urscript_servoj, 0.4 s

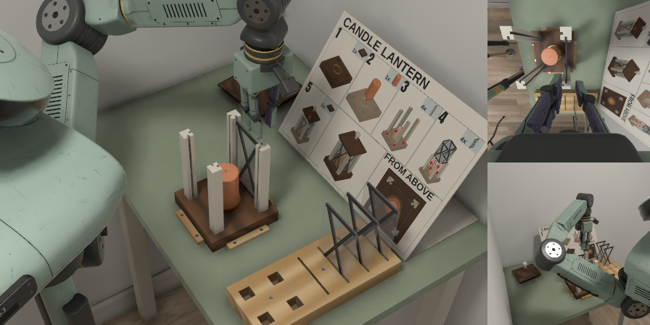R joints -42 118 60 108 53 106 35, 573 -144 1044, 0 0 -100, 91 -40 0, 24. Torso joints 568. Base. Camera -184 -612 1855, 58 39 -72, 56 -83 0
servoj([-0.7264, 2.0535, 1.0530, 1.8763, 0.9334, 1.8531, 0.6138])
rq_move(204)
set_torso([0.568])
set_base([0.000, 0.000, 0.0000])

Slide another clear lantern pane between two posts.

servoj([-0.4103, 2.0683, 1.1148, 1.7977, 0.9640, 1.8448, 0.3967])
